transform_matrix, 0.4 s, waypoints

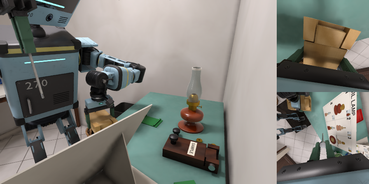R 545 -126 1265, 3 5 -100, 100 7 3, 18. L 400 114 914, -6 1 -100, -22 -98 0, 100. Base. Camera 983 -201 1283, -68 65 -33, 70 72 -1
right matrix: -0.076 0.997 0.029 0.545 0.996 0.075 0.047 -0.126 0.045 0.033 -0.998 1.265; gripper: 0.018
left matrix: 0.975 -0.215 -0.057 0.400 -0.215 -0.977 0.013 0.114 -0.058 -0.001 -0.998 0.914; gripper: 0.100
base: 0.000 0.000 0.000

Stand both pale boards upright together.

right matrix: -0.012 0.992 0.126 0.526 0.838 -0.059 0.543 -0.111 0.546 0.112 -0.831 1.179; gripper: 0.000
left matrix: 0.899 -0.217 0.380 0.471 -0.199 -0.976 -0.085 0.132 0.389 0.001 -0.921 0.959; gripper: 0.090
